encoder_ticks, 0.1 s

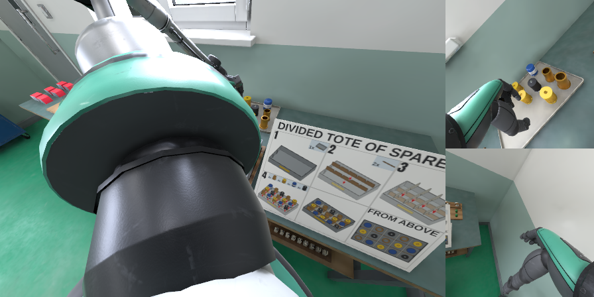R joints 10 124 32 102 117 -79 28, 417 -310 527, 0 0 -100, 100 0 0, 96, tips 15 -12 123, 21 106 124, 4 106 125, -13 107 122, -28 104 102. L joints 21 128 -70 106 32 1 94, 296 649 134, 6 4 -100, -87 -49 -7, 28, tips 15 -17 124, 15 -77 125, 7 -44 74, -10 -40 66, -22 -40 59. Torso joints 282. Base. Head 71 48. Camera 62 74 532, 15 63 -76, 94 -33 -8
2160,3458,2408,3213,3374,1147,2367,96,15,-12,123,21,106,124,4,106,125,-13,107,122,-28,104,102,2292,3505,1254,3260,2412,2054,3115,28,15,-17,124,15,-77,125,7,-44,74,-10,-40,66,-22,-40,59,282,0,0,2048,2852,2598

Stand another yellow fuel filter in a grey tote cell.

2160,3458,2408,3213,3375,1147,2367,96,15,-12,123,21,106,124,4,106,125,-13,107,122,-28,104,102,2235,3491,1317,3244,2474,1968,3165,28,15,-17,124,15,-76,125,7,-44,74,-10,-40,65,-22,-40,59,282,0,0,2048,2852,2598
